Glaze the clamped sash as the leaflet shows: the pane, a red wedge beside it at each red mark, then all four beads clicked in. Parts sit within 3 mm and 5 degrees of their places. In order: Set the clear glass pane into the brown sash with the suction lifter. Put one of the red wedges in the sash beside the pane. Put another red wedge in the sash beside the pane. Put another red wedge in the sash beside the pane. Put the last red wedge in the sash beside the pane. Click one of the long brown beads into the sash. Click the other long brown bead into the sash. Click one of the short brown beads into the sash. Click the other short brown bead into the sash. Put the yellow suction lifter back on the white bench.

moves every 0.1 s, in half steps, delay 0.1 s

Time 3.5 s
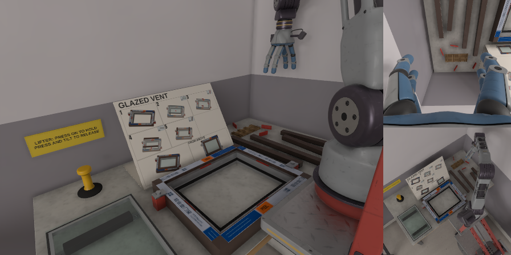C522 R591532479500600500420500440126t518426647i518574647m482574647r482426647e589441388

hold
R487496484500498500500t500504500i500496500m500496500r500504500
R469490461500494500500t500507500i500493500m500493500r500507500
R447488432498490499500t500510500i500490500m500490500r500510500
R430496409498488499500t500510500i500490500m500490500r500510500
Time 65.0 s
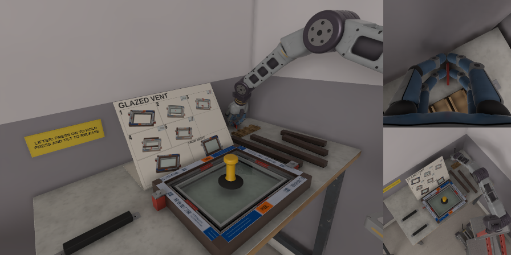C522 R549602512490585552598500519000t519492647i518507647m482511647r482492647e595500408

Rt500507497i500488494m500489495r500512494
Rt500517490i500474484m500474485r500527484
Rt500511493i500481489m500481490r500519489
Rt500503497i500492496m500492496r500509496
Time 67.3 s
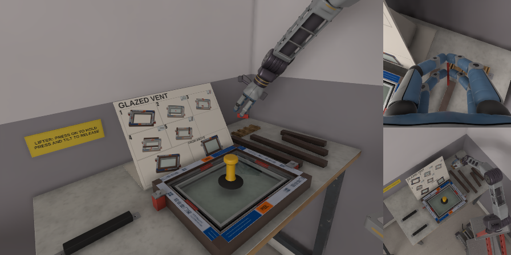C522 R548576472454585526549499587000t519492646i518505646m482510646r482493647e610464388

R493504364497450501500
R493508364497452501500
R493512364497454501500
R491514363498456499500
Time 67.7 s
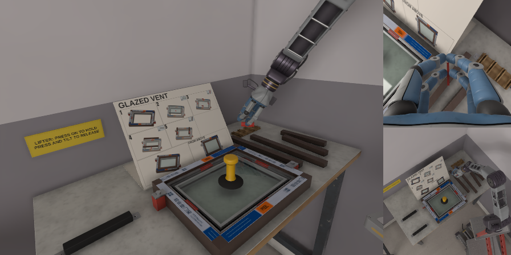C522 R547576444448585509516499599000t519492646i518505646m482510646r482493647e612456379

R490516365498456499500
R490516365498458499500i500497499
R489520367498460499500
R487522368498460499500
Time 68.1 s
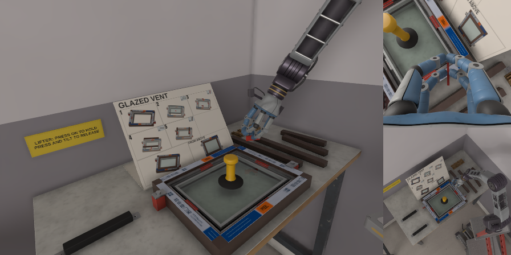C522 R545579420447585495490499599000t519492646i518505646m482510646r482493647e610452371

R489526369498460499500
R487526373498462499500
R488528382497464501500
R489530399497468501500
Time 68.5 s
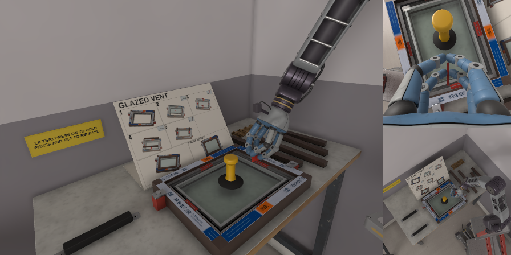C522 R543584389452585480461500592000t519492646i518505646m482510646r482493647e606450364

R493530421500472500500
R494526447500478500500
R495524472498484499500i500496498
R498520488
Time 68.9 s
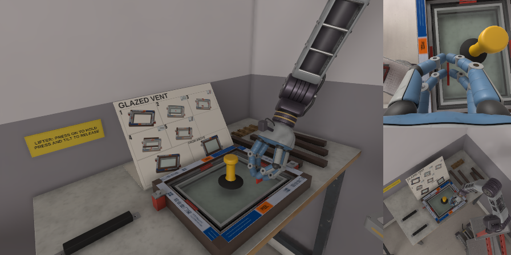C522 R541590372456585470443500582000t519492646i518505646m482510646r482493647e599452362

R500516496500496500500
R500516500
R499514502
R499508502
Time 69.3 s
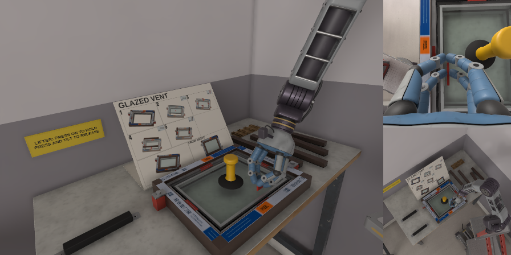C522 R541594371458585468440500580000t519492646i518505646m482510646r482493647e596454364

hold
hold
R500500500t500502499
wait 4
R500500500
hold
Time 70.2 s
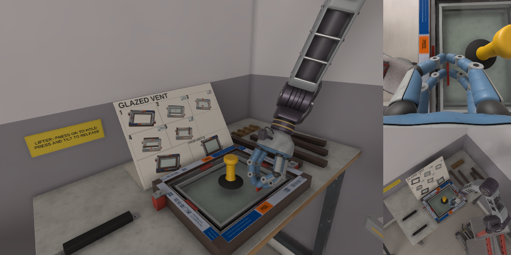C522 R541594371458585468440500580000t519492646i518505646m482510646r482493646e596454364

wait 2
Rt500501499i500498499m500496499r500504498
Rt500497500i500503500m500500499r500499499
Rt500492501i500510501m500505500r500493500
Rt500490501i500513501m500507500r500490500
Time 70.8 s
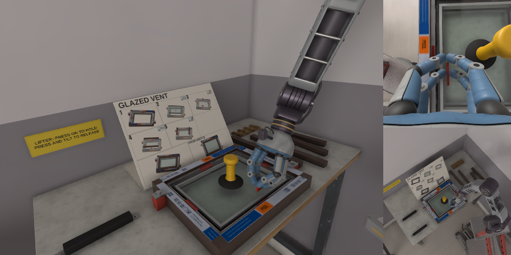C522 R541594371458585468440500580000t519490646i518506646m482511646r482492646e596454364

Ri500510501m500507501r500490501
Rt500497500r500494500
Ri500502500
hold
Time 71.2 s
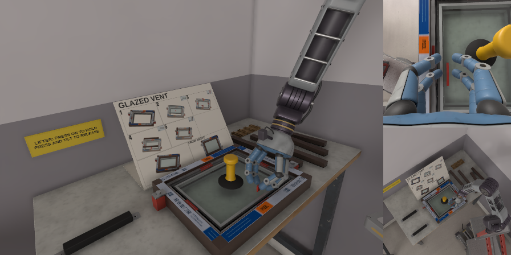C522 R541594371458585468440500580020t519482647i518517647m482517647r482482647e596454364

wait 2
R500478500500496500500t500498500i500503500m500503500r500498501
R503458499500490500500t500494500i500506500m500506500r500494501
R510460498501468498500t500491500i500509500m500509500r500491500
R516482494503444497500t500489500i500511500m500511500r500489500
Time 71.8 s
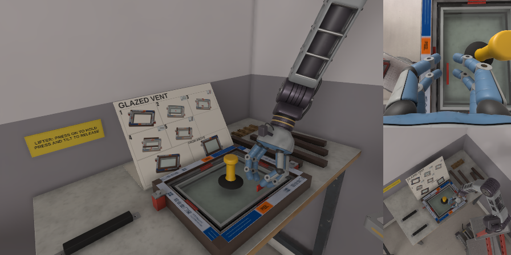C522 R541590371459585467437500578025t519480647i518520647m482520647r482480647e598452362

R521494492504430495500t500489500i500512500m500512500r500488500
R523494488504426495500t500489500i500512500m500512500r500488500
R522492490505426498500t500492500
R519492491505426498500
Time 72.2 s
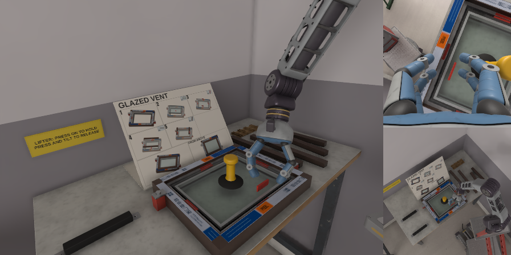C522 R545587369478587455410500544051t519466647i518533647m482533647r482467647e597453362

R513492495505426498500
R502494501505426498500
R491496507504428500500r500499500
R483500510504430500500
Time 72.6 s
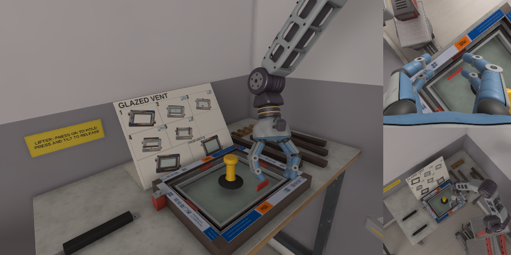C522 R548586367503589454400500493060t519462647i518538647m482538647r482462647e592455361

R483504510504438502500
R484504506504446502500
R490506504504460502500
R495506502504472502500
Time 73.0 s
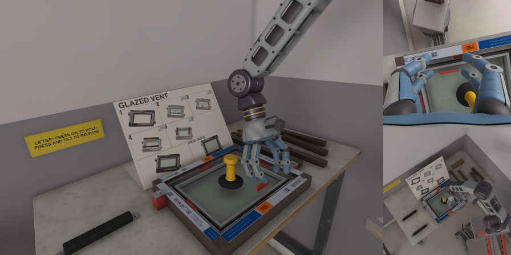C522 R546586369521590462413499451060t519462647i518538647m482538647r482462647e585459359

R499504502502486501500
hold
hold
R500500500500500500500
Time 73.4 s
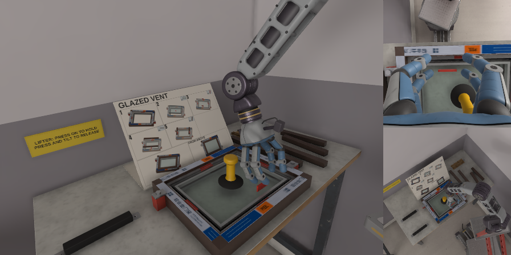C522 R545587370525591466420500440060t519462647i518538647m482538647r482462647e584459358

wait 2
R500514500
R501524498
R501530498
R501524498t500502500i500498500m500498500r500502500
R500522500t500505500i500495500m500495500r500505500
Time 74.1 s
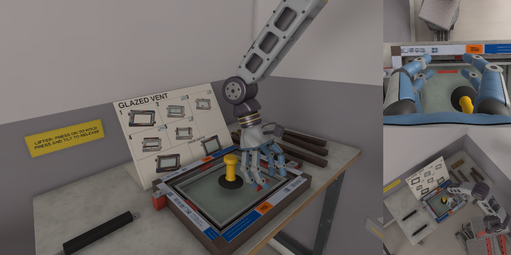C522 R545590370525591466420500440060t519462647i518538647m482538647r482462647e582461359

R500518500t500505500
R500512500t500505500i500495500m500495500r500505500
Rt500501500i500499500m500498500r500501500
Rt500510498i500486497m500486497r500513497
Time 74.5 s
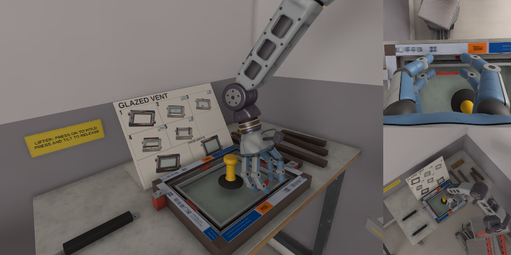C522 R545594370525591466420500440051t519467647i518533647m482533647r482466647e580463360

Rt500502500i500498500m500498500r500502500
Rt500504499i500494499m500493499r500507499
Rt500497500i500504501m500499500r500502500
Rt500498500
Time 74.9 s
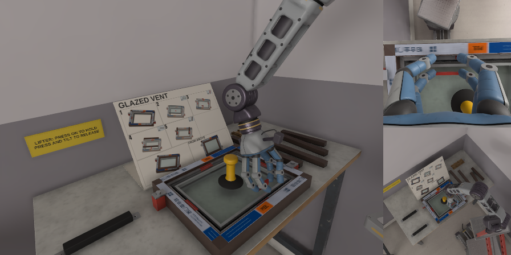C522 R545594370525591466420500440039t519472646i518527646m482531647r482468647e580463360

Rr500503500
hold
R499488497
R496466494m500497499r500504500
R488464477
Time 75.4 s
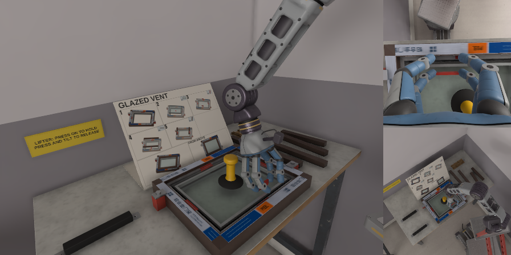C522 R545594369525591466420500440044t519470646i518530647m482532647r482468647e580463360

R479490452m500496499
R475514441r500504499
R479520452r500505499
R486514472m500495500
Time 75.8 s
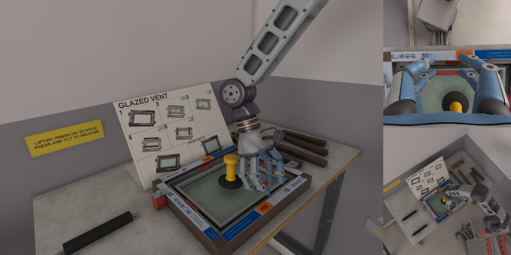C522 R542591362525591466420500440044t519470646i518530647m482532646r482469647e580461355

hold
R499502497r500505499
R500500500m500494499
hold
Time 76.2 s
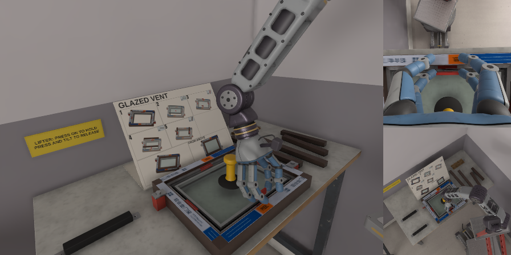C522 R540593358525591466420500440044t519470646i518530647m482532647r482469647e578462353

hold
Rm500494499r500506499
R501502498m500493499
R502506496500498500500
R502510496r500506498
R501508498
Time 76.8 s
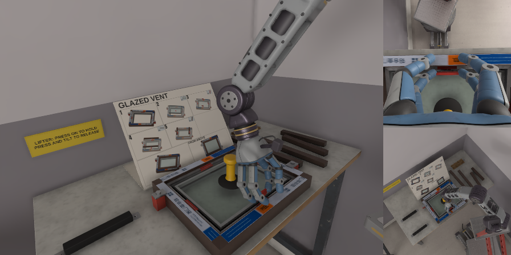C522 R540593358526591466420500439044t519470646i518530647m482531647r482469647e577462353

R501508498r500507498
R500508500m500492498
R500508500r500507499
R500506500
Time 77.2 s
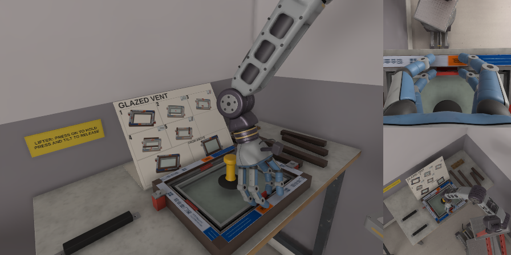C522 R540595357526591466421500439044t519470646i518530647m482531647r482469646e576463353

R500506500
Rr500508499
hold
hold
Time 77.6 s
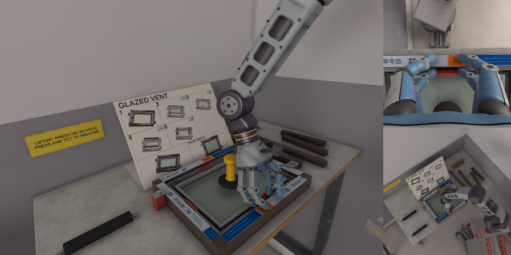C522 R540596357526591466421500439044t519470646i518530647m482531647r482469646e576464354

Rt500496500i500505500m500497499r500504499
Rt500492500i500508500m500501499r500499499
Ri500508500m500503499r500497499
Rm500504499r500496499
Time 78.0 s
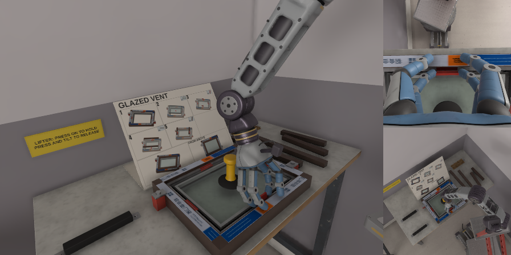C522 R540596357526591466421500439054t519464646i518535647m482532646r482468646e576464354

Rm500505500r500496500
Rm500505501r500496501
R500498500r500497501
hold
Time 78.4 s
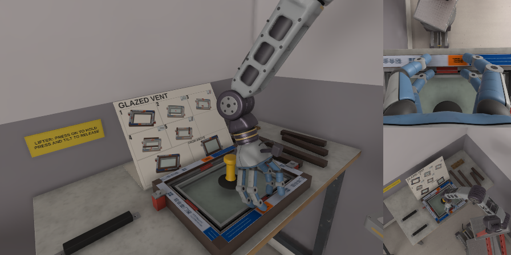C522 R540596357526591466421500439060t519462646i518538647m482537646r482463646e576464354

R500496500r500499500
hold
hold
hold
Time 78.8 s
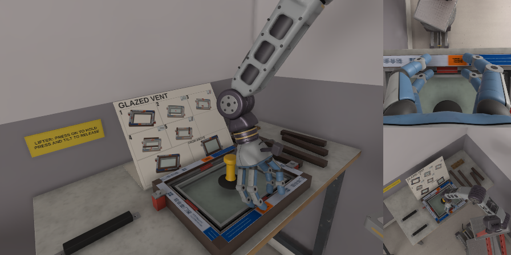C522 R540595357526591466421500439060t519462646i518538647m482538647r482462647e576463353

R510480513505500504500t500502500i500498500m500498500r500502500
R521462533508500506500t500505500i500495500m500495500r500505500
R534458567513498510500
R543472597515498511500t500505500i500495500m500495500r500505500
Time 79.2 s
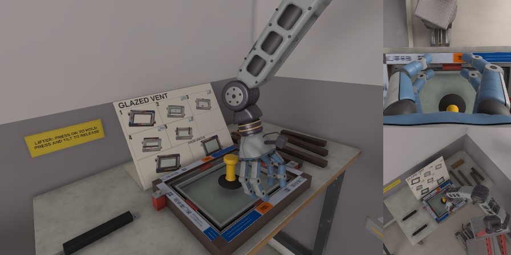C522 R543591362523593470421500439055t519465646i518535647m482535647r482464647e580460353

R546480615515498511500t500505500i500495500m500495500r500505500
R542488620513498510500t500501500i500498500m500498500r500502500
R534494623513498510500t500509498i500486497m500486497r500514497
R529496625514500508500t500501500i500499500m500499500r500501500
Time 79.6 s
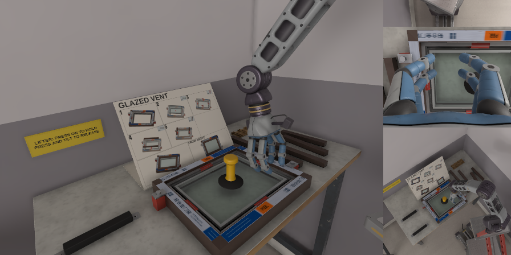C522 R551587385516596479422499438046t519469646i518531647m482531647r482469647e590455359

R522500627512500507500t500506499i500492498m500492498r500508498
R517502627512498507500t500498501i500504501m500504501r500496501
R513506627512498507500
R509508628513498510500
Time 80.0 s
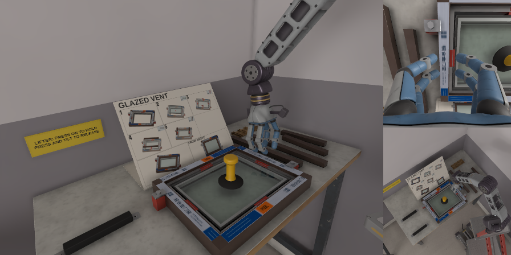C522 R556587411510599487422500437036t519473646i518526646m482526646r482474646e595458369

R505510626511498509500
R500512622512500507500
R496516607512500507500
R495518589510500507500
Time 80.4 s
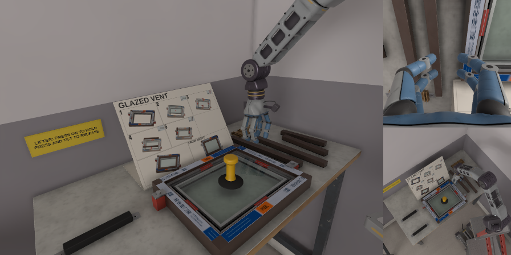C522 R556589437504600494422500437041t519472646i518528646m482528646r482472646e597464381

R495518563508498506500
R495520541507498505500
R496512520505500504500
hold
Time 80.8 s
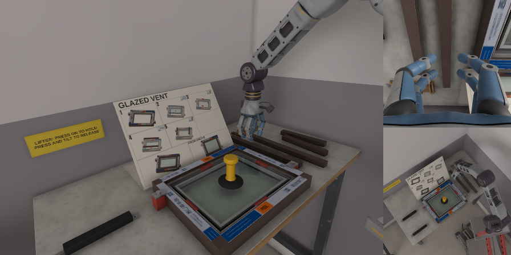C522 R555593449501600499423500436041t519472646i518528646m482528646r482472646e597471388

R500500500502500501500
hold
hold
hold
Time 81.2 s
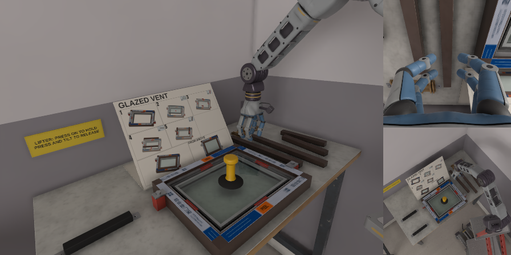C522 R555593449500600500423500436041t519472646i518528646m482528646r482472646e597471388

R501518498
R503534499500502500500
R503542499
R502534501t500501500i500499500m500499500r500501500
R500530500t500505500i500495500m500495500r500505500
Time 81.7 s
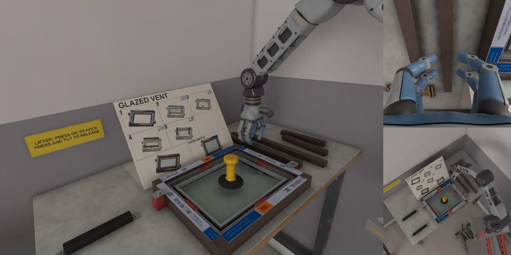C522 R555599449500600500422500437041t519472646i518528646m482528646r482472646e596473390

R500524500t500508500i500492500m500492500r500508500
R500514500t500510500i500490500m500490500r500510500
Rt500507498i500489497m500489497r500511497
Rt499500500i500500501m500500501r500500501
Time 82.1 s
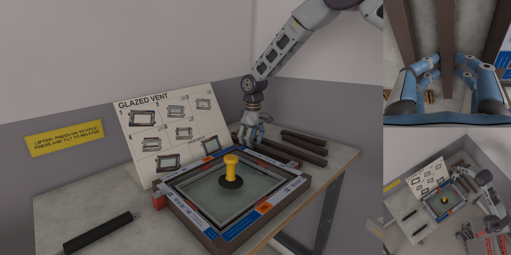C522 R555604449500600500422500437026t519479646i518522646m482522646r482478646e595476392

Rt500506499i500492498m500492498r500508498
Rt500519493i500475490m500476490r500525490
Rt500529485i500461477m500461477r500540477
Rt500529484i500459475m500459475r500540475
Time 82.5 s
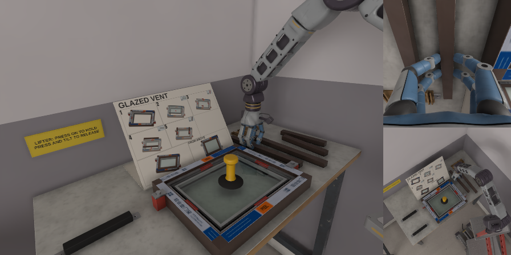C522 R556604449500600500422500437021t519482646i518519646m482519646r482482646e595476392

Rt500526486i500462478m500463478r500536479
Rt500525488i500464480m500464480r500534481
Rt500524488
hold
R500484500500502500500i500465481m500465481r500533482
R500458500500504500500
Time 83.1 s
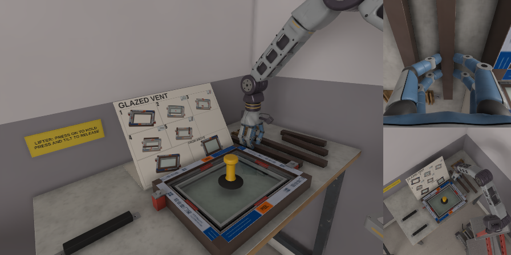C522 R555604449500600500422500437019t519483646i518518646m482518646r482483645e595476392

R495430496500518500500
R487412490498538499500
R473406477498556499500
R460412467496564498500
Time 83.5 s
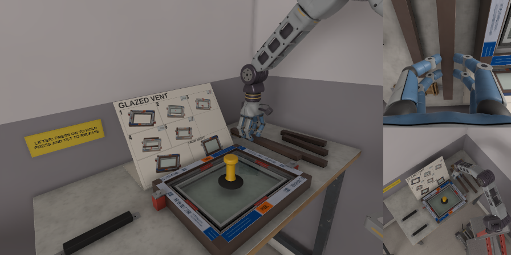C522 R554592448500600500415500448019t519483646i518518646m482518646r482483645e597470387

R446424453496564498500
R435438444496564498500
R426452434498566499500
R422470428497566501500
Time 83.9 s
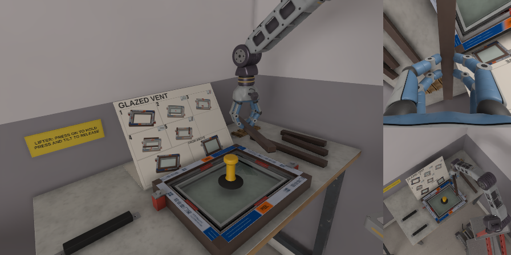C522 R544576439500600498401500490019t519483646i518518646m482518646r482483645e596463378

R420488422497564501500
R421506421495564502500
R425526422495564502500
R433544428497564503500
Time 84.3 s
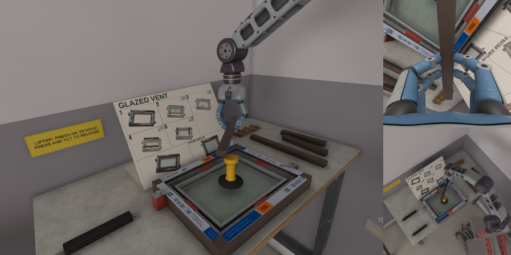C522 R528572424499600496406500535019t519483646i518518646m482518646r482483645e589462370

R445558442499560502500
R461566459498552504500
R478560475498542504500
R490548487497530501500
